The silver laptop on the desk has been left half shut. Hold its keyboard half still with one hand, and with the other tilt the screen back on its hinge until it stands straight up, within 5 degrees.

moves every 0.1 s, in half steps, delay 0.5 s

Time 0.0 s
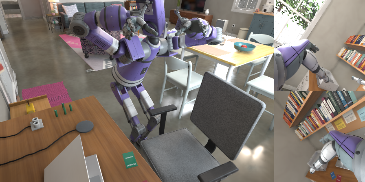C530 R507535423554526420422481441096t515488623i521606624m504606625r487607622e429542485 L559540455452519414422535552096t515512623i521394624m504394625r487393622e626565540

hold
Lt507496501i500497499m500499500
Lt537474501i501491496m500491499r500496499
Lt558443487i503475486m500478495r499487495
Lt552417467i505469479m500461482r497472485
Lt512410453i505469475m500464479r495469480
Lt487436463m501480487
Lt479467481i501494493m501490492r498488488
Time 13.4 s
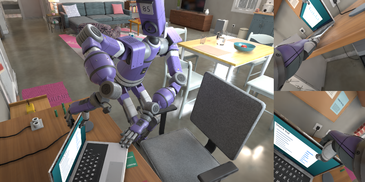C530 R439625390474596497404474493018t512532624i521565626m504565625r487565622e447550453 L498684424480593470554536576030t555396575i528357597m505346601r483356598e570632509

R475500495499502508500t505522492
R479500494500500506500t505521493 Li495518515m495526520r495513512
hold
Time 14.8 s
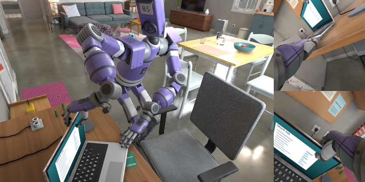C530 R438623391469595497405469493023t519535622i521574626m504574625r487573622e448549453 L497684424481593470555536575029t555396575i525358598m503348603r481357600e570632509

R585506535500520487500i500507499r500507500 L486494594518502493500i503484486m503480487r502491491e518516518
R587526531500518487500i500505499r500504500 L486496588515504495500i502490491m503479485e508536530
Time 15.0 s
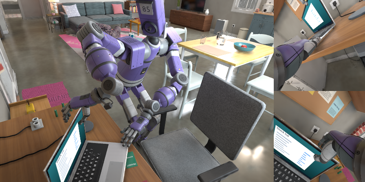C530 R439618392469595497405469493048t519522623i521585626m504584625r488582622e448547455 L498680425479593469555538574015t555396575i523371610m500362616r478366608e573632510

R583546529498518489500 L487498574512504495500m502485488e502536527
R579558527498516489500m500501500 L490500559509502495500i500498498m501493493
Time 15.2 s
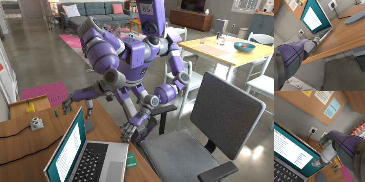C530 R442611396470595497405470495079t516502625i521595626m504596626r487596622e448543458 L496676432482595475557531576007t555396575i524376613m501372623r480366608e576631510

R569568522500516487500 L493500538m500493493
R564574519501514489500 L497502524504500499500
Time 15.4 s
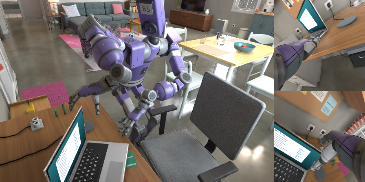C530 R450610400474597498403474502096t515491624i521602625m504605626r487603621e450541459 L494675442484597481558525577015t555397575i526363604m502370621r481359602e579631511

R558582519499514490500 L499502511
R553584515498514489500 Lm500499498
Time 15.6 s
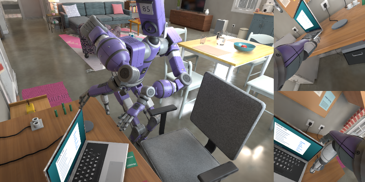C530 R459613403478598499403478508096t515488623i521605624m504606626r487607621e452541456 L493675452485598486560520578025t555397575i527357598m504355611r482356598e580635514

R546588514498514489500 Lm500500499
R539592512499514490500
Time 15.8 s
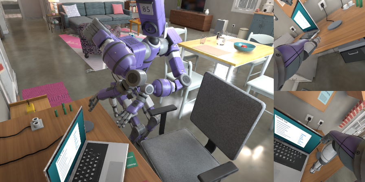C530 R467619406482598499403482514096t515488623i521604625m504606626r487607621e456543453 L492674457487598488560518578028t555396575i527357597m504350606r482355597e580637516

R532596510499512490500
R525592508499512490500
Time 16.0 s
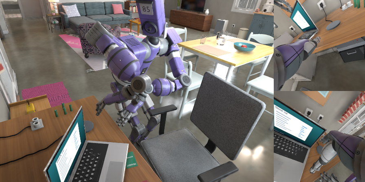C530 R474627408485599500403485519096t515488623i521604625m504606626r487607621e459546449 L492675459487599489560517578030t555396575i527357597m504347602r482355597e581638516

R515584505498510491500 Lm500500501
R508576503498508491500
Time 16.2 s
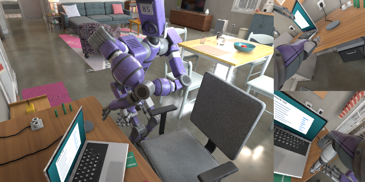C530 R480636409489599500404489524096t515488623i521604625m504606626r487607621e463550445 L492675459487599489560516578030t555396575i527357597m504347602r482355597e581638516

R500566500499506493500
R495554497499504496500 Lm500501500
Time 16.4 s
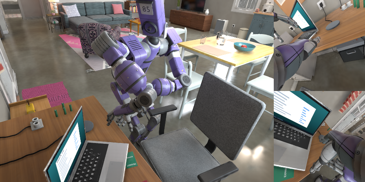C530 R484646411492600500405492529096t515488623i521604625m504606626r487607621e466554441 L492675459487599489560516578030t555396575i527357597m504347601r482355597e581638516

R489542493499502498500
R485532492 Lm500500499
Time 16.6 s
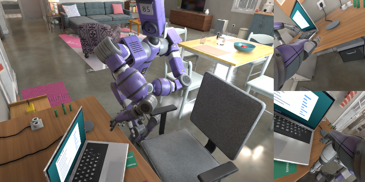C530 R486656411495600501406495533096t515488623i521604625m504606626r487607621e470559438 L492675459487599489560516578030t555396575i527357597m504346601r482355597e581638516

R482522492
R479510491
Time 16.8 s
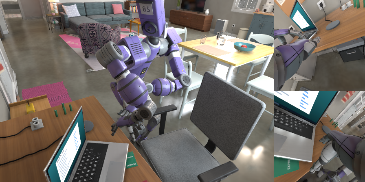C530 R487665412498600500407498536096t515488623i521604625m504606626r487607621e472565435 L492675459487599489560516578030t555396575i527357597m504346602r482355597e581638516

R478504490
R478504487
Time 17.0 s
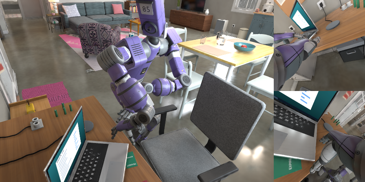C530 R486669411498600500407498537096t515488623i521604625m504606626r487607621e472567434 L492675459487599489560516578029t555396575i527357597m504347603r482355597e581638516

R474502485500496500500m501500500
R469502485500492500500i502503499
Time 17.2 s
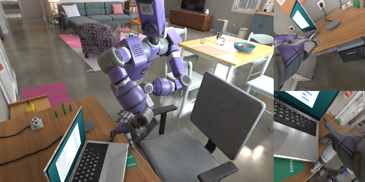C530 R484672410498600500407499537096t515488623i521604625m504606626r487607621e473569433 L492675459487599489560516578030t555396575i527357597m504347602r482355597e581638516

R462502483499488498500t504504502i503504499
R453502479499486498500t506507503i506505499m501500500
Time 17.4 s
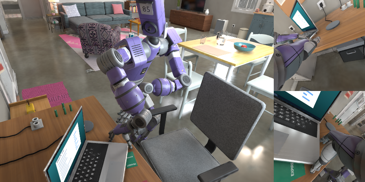C530 R482672409498600500407498537096t515488623i521604625m503606625r487607621e472570433 L492675459487599489560516578030t555396575i527357597m504347602r482355597e581638516

R451502476500486500500t507509504i508505499
R451502473498484501500t508511504i509504499m501500500
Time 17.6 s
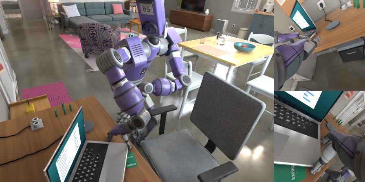C530 R481672409498600500407498537096t512485622i518603625m503606625r487607621e471570433 L492675459487599489560517578030t555396575i527357597m504347602r482355597e581638516

R451502471498482501500t508512505i509504499
R453502472498482501500t508513505i510504499
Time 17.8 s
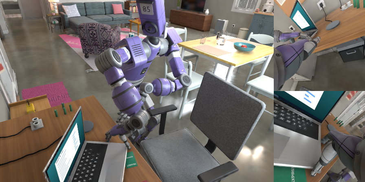C530 R478672408498600500406498535096t511482620i516603625m504606625r487607621e470570434 L492675459487599489560517578030t555396575i527357597m504347602r482355597e581638516

R453502469498484501500t507514505i510503499
R454502468500484503500t507514505i509502500
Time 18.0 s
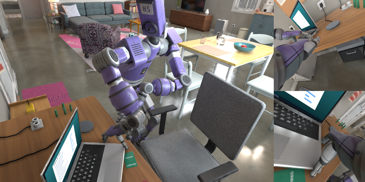C530 R474672406499600500405499531096t511481620i515604624m504607625r487607621e467570435 L492675459487599489560517578030t555396575i527357597m504347602r482355597e581638516

R454502465500482503500t507514504i509501500
R456502467500482503500i509499501
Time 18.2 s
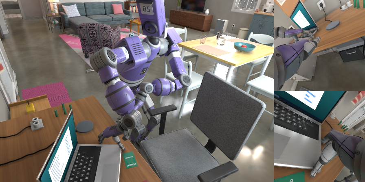C530 R470672405499600500403499526096t513481620i516605624m504607625r487607621e464570435 L492675459487599489560517578030t555396575i527357597m504347602r482355597e581638516

R455500462498482501500t507514504i510498501
R458500463500482503500i510497501
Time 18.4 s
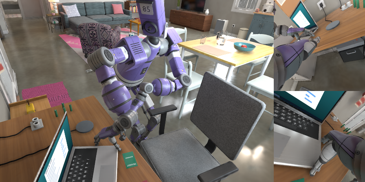C530 R466672403500600500402500521096t514483621i518607623m504607625r487607621e461570436 L492675459487599489560517578030t555396575i527357597m504347602r482355597e581638516

R459500461500482503500i510496502
R462500462498482501500i510495502m499500500
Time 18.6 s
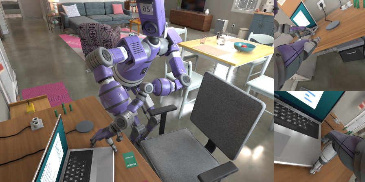C530 R462672400500600500401499517096t514486622i519609623m504606625r487607621e459570437 L492675459487599489560517578030t555396575i527357597m504347602r482355597e581638516

R462500459498480501500t504513503i510494502
R465500459497480503500
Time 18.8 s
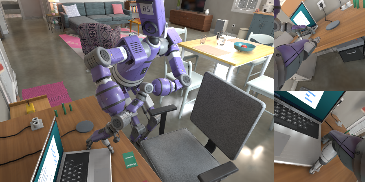C530 R458672398500600500401499512096t516487623i519610622m504606625r487607621e457570438 L492675460487599489560517578030t555396575i527357597m504347602r482355597e581638516

R469500461497482503500t502514503i509493502
R476498468498486501500t501514504
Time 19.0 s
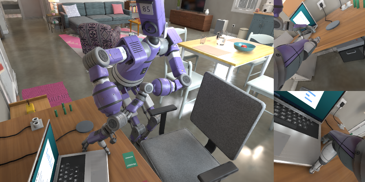C530 R454672395499600501400499507096t517487623i520609623m504607625r487607621e455571439 L492675459487599489560517578030t555396575i527357597m504347602r482355597e581638516

R484500475498488501500t500514503i508493502m501500500
R492498481t500514504i508492503
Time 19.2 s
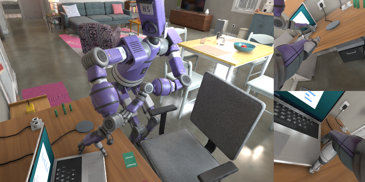C530 R450672393500600501400500502096t517487623i521609623m504606625r487607621e454571439 L492674459487599489560517578030t555396575i527357597m504347602r482355597e581638516

R497496487497492505500t499515504i507490503
R502492493496494511500t499515504i507489503
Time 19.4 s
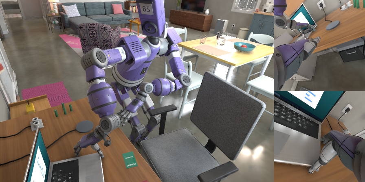C530 R447672390499600500400499497096t518487623i521608623m503606625r487607621e453572440 L492675459487599489560517578030t555396575i527357597m504347602r482355597e581638516

R512480508494494518500t498516504i506487503
R521470522490494525500i505488503 L500500500
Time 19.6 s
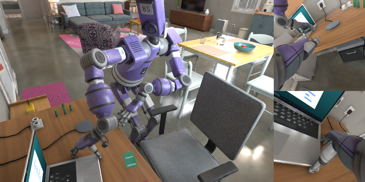C530 R445672388499600500400499495096t518486623i522608623m503606625r487607621e452573440 L492675459487599489560516578030t555396575i527357597m504347602r482355597e581638516

R527456535488494529500t497511502i503487503e533460495
R532450546489498530500t498500500i496501501
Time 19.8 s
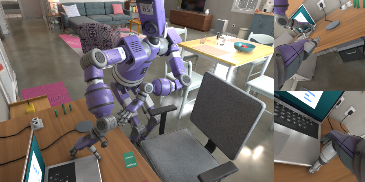C530 R444672387499600500400499493096t518486623i522608623m504606625r487607621e452573440 L492675459487599489560517578030t555396575i527357597m504347602r482355597e581638516

R534446550489498528500t499490497i495509498
R537444550490498525500t500487497i494512497
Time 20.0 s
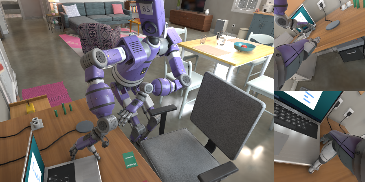C530 R444671387495600498400495493096t519489623i523605624m504606625r487607621e453572440 L492675459487599489560516578030t555396575i527357597m504347602r482355597e581638516

R536444551490500522500t500490497
R536446551491502521500i498506498
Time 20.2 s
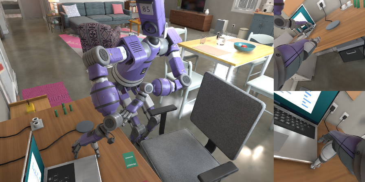C530 R446668390486599494401485492086t516500626i528595626m504606625r487607621e456569439 L492675459487599489560516578030t555396575i527357597m504347602r482355597e581638516

R532454544494502518500
R527462535496500514500t500499500i500503499
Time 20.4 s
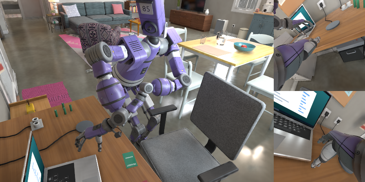C530 R449662395476596490404475492086t515500626i526595627m504606625r487607621e459564439 L492675459487599489560516578030t555396575i527357597m504347602r482355597e581637516

R518474524t500499500
R510482515498500504500
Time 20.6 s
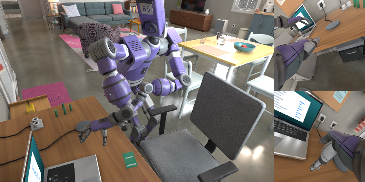C530 R453656400467593485406466493096t515491624i522601626m504606625r487607621e464560439 L492675459487599489560516578030t555396575i527357597m504347602r482355597e581638516

R505492509
hold
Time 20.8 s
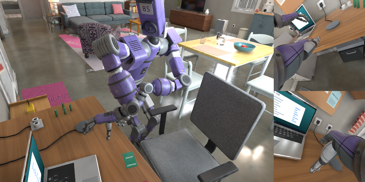C530 R456650405461590483409459494096t515489623i521603625m504606625r487607621e468556439 L492675459487599489560516578030t555396575i527357597m504347602r482355597e581638516

hold
hold
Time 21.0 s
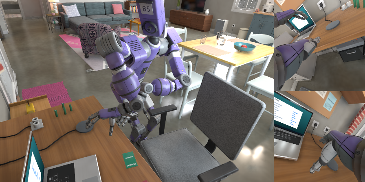C530 R459647408457588481411455495096t515488623i521605625m504606625r487607621e471553440 L492675459487599489560516578030t555396575i527357597m504347602r482355597e581638516

hold
hold
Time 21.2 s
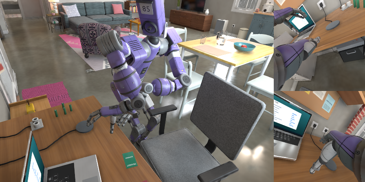C530 R459645409456588480411454495096t515488623i521606624m504606625r487607621e472552440 L492675459487599489560516578030t555396575i527357597m504347602r482355597e581638516

L499500498
hold
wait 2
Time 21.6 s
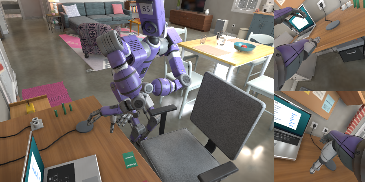C530 R460645410456588481411454495096t515488623i521606624m504606625r487607621e472552440 L492675459487599489560516578030t555396575i527357597m504347602r482355597e581638516

hold
hold
hold
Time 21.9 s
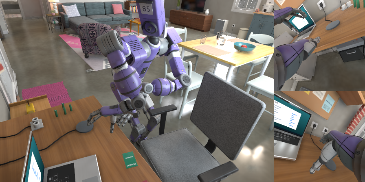C530 R460645410456588481411454495096t515488623i521606624m504606625r487607621e472552440 L492675459487599489560516578030t555396575i527357597m504347602r482355597e580638516

hold
hold
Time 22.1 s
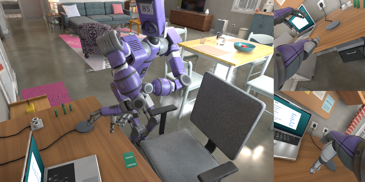C530 R460645410456588481411454495096t515488623i521606624m504606625r487607621e472552440 L492675459487599489560516578030t555396575i527357597m504347602r482355597e580637516

hold
hold
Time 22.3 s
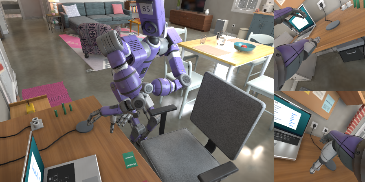C530 R460645410456588481411454495096t515488623i521606624m504606625r487607621e472552440 L492675459487599489560516578030t555396575i527357597m504347602r482355597e580637516

hold
hold
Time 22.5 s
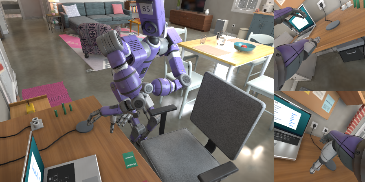C530 R460645410456588481411454495096t515488623i521606624m504606625r487607621e472552440 L492675459487599489560516578030t555396575i527357597m504347602r482355597e580637516

hold
hold
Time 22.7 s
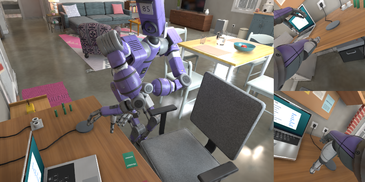C530 R460645410456588481411454495096t515488623i521606624m504606625r487607621e472552440 L492675459487599489560516578030t555396575i527357597m504347602r482355597e580637516

done
